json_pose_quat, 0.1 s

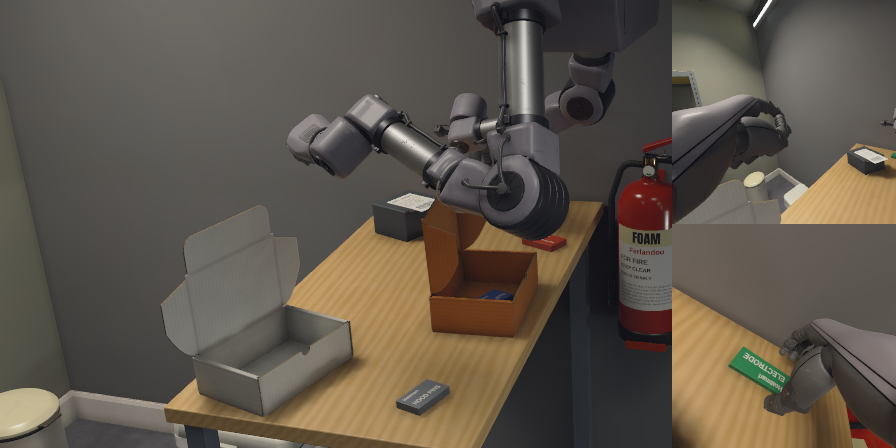R 405 -522 926, 0 0 -100, -3 -100 0, 64, tips 15 8 125, 24 86 126, 5 87 125, -14 86 122, -36 85 109. L 400 173 1202, 26 -69 -68, -78 26 -57, 0, tips 32 -78 94, 27 -111 121, 5 -40 64, -11 -37 59, -27 -36 54. Base. Camera -465 1573 1665, 50 -80 -34, -86 -49 -11
{"right": {"position": [0.405, -0.522, 0.926], "rotation": [0.001, -1.000, 0.014, 0.000], "gripper": 0.064, "thumb": [0.015, 0.008, 0.125], "index": [0.024, 0.086, 0.126], "middle": [0.005, 0.087, 0.125], "ring": [-0.014, 0.086, 0.122], "little": [-0.036, 0.085, 0.109]}, "left": {"position": [0.400, 0.173, 1.202], "rotation": [0.065, 0.462, -0.790, 0.397], "gripper": 0.000, "thumb": [0.032, -0.078, 0.094], "index": [0.027, -0.111, 0.121], "middle": [0.005, -0.040, 0.064], "ring": [-0.011, -0.037, 0.059], "little": [-0.027, -0.036, 0.054]}, "base": [0.000, 0.000, 0.000]}

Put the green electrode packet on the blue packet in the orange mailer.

{"right": {"position": [0.417, -0.536, 0.901], "rotation": [0.002, -1.000, 0.009, 0.000], "gripper": 0.059, "thumb": [0.015, 0.010, 0.125], "index": [0.024, 0.084, 0.126], "middle": [0.005, 0.084, 0.125], "ring": [-0.015, 0.085, 0.122], "little": [-0.036, 0.086, 0.109]}, "left": {"thumb": [0.032, -0.078, 0.095], "ring": [-0.011, -0.038, 0.059], "little": [-0.027, -0.036, 0.055]}}
